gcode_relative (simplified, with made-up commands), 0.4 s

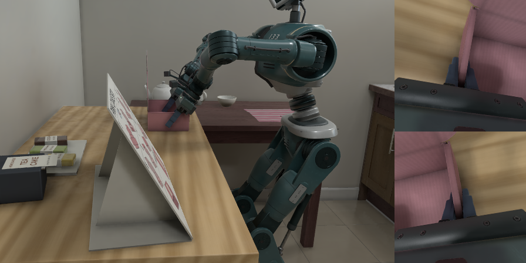R 503 -193 30, 58 0 -82, 2 -100 2, 11. L 494 38 31, 59 0 -80, 1 -100 0, 9. Base. Camera 552 1415 405, -12 -95 -28, -99 11 3

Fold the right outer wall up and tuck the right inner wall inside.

T1 G91 G1 X0.0 Y-0.1 Z-10.9 A0.0 B0.0 C0.0 S23.7
T2 G91 G1 X0.0 Y0.0 Z0.0 A0.0 B0.0 C0.0 S0.5
